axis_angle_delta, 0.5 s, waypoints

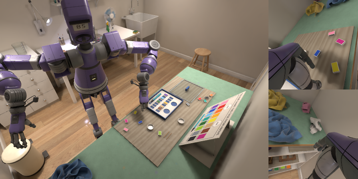R 312 -451 187, 0 0 -100, 91 -43 0, 96, tips 15 -12 123, 21 106 124, 4 106 125, -13 107 122. L 370 225 64, 1 0 -100, -88 47 0, 22, tips 15 -21 124, 15 -72 125, 6 -44 74, -10 -40 66. Base. Camera 967 -173 854, -66 37 -65, 51 86 -3

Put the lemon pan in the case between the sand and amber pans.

right position: 0.0 0.0 0.0; thumb: 0.0 0.0 0.0; index: 0.0 0.0 0.0; ring: 0.0 0.0 0.0
left position: -1.7 -4.7 -0.8; rotation: -0.01 0.00 -1.00 18.5; gripper: 2.1; thumb: 0.0 0.0 0.0; index: 0.0 0.0 0.0; middle: 0.0 0.0 0.0; ring: 0.0 0.0 0.0
base: 0.0 0.0 0.0
